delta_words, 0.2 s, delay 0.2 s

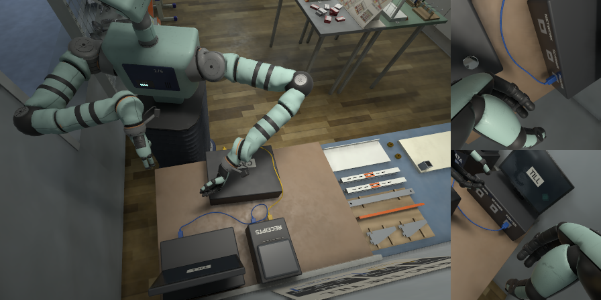R -247 683 346, 0 100 0, 26 0 -97, 27, tips 12 19 104, 18 58 105, 3 59 105. L -62 736 250, -82 -3 -57, -1 -100 7, 24, tips 12 -21 104, 18 -57 105, 4 -58 106. Base. Camera 926, 2 87 49, 100 -2 0

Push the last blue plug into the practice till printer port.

R right 0 open 1t500500500i500500500m500500500 L right 47 up 15 away 45 tipaway 0 open 1t500500500i500500500m500500500 B500500500
